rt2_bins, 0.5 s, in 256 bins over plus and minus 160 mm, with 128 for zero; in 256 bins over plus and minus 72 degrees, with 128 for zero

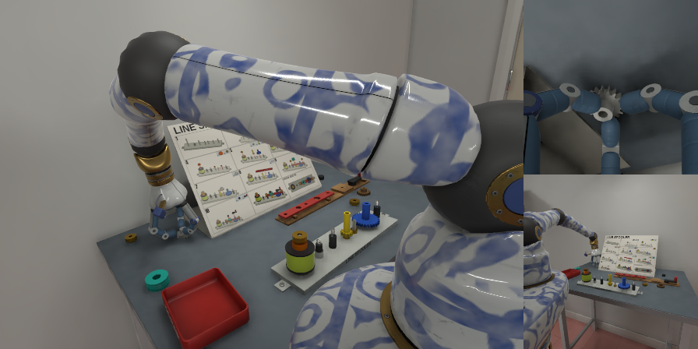R 618 -185 810, -5 -12 -99, 100 3 -6, 20, tips 0 -19 132, 16 9 132, -16 9 132. Base. Camera 131 288 1185, 43 -83 -35, -90 -43 -8

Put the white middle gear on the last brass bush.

0 134 140 126 138 123 128 217 128 127 129 128 128 128 127 128 128 128 128 128
